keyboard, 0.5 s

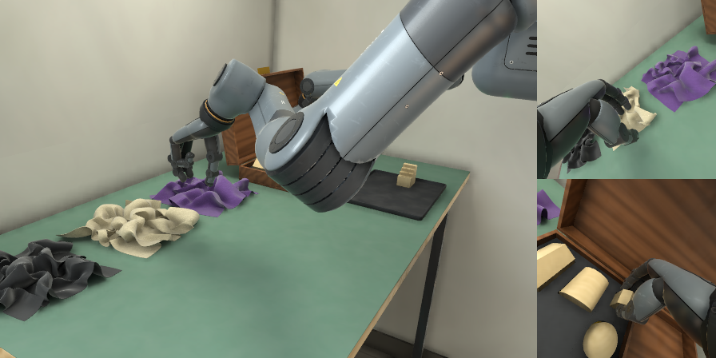R 73 385 1339, 6 100 -3, -85 6 52, 25, tips 17 25 123, 25 67 125, 6 67 125, -14 43 56. L -130 316 869, 0 100 2, 86 1 -51, 40, tips 17 -18 124, 26 -75 124, 6 -75 125, -13 -40 66. Base. Camera 1224, 1 34 94, 100 -4 0

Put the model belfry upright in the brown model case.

R> f4 x15
